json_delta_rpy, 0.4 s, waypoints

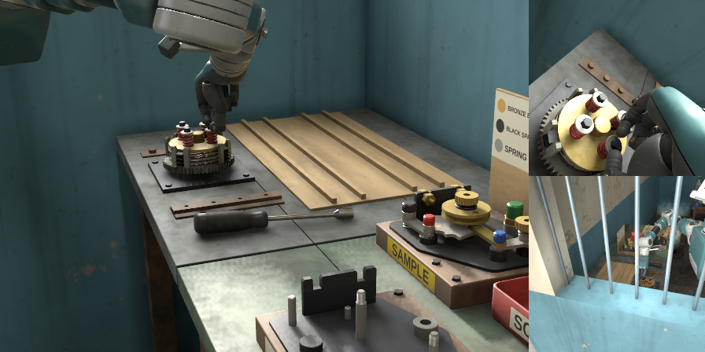R 344 -123 75, 2 5 -100, 19 98 5, 7, tips 17 32 106, 18 63 107, 7 44 73, -10 40 63, -22 39 59. Base. Camera -208 -1208 411, 49 81 -33, 85 -52 -3

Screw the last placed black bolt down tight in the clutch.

{"arm": {"position": {"x": -0.9, "y": 2.1, "z": 0.0}, "rotation": {"roll": -0.2, "pitch": 0.0, "yaw": 32.9}, "thumb": {"thumb_x": 0.1, "thumb_y": 0.1, "thumb_z": 0.0}, "index": {"index_x": -0.4, "index_y": 0.3, "index_z": -0.1}, "middle": {"middle_x": 0.0, "middle_y": 0.2, "middle_z": 0.1}, "ring": {"ring_x": 0.0, "ring_y": 0.0, "ring_z": 2.6}, "little": {"little_x": 0.1, "little_y": 0.1, "little_z": 0.5}}}
